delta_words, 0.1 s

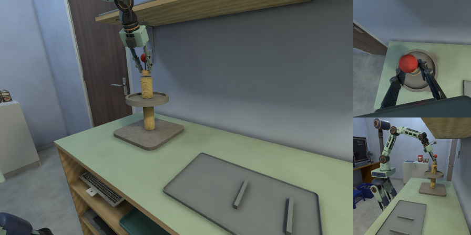R -154 44 813, 13 85 50, 96 1 -26, 38. Base. Camera 1232, 0 35 94, 100 1 0

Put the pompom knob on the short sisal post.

R down 4 tipnear 1 cw 15 close 38 B500500500
